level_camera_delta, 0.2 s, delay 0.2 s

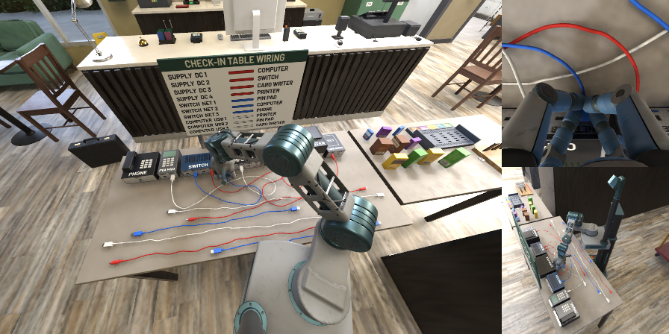R -124 684 463, -3 98 19, -80 -13 58, 11, tips 0 -11 152, 7 0 150, 0 19 160, -19 0 161. Base. Head 16 54. Camera 721, 0 81 59, 100 0 0

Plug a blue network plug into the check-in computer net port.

R500501498502501500489t500513493i481500487m500457470r544500469 B500500500
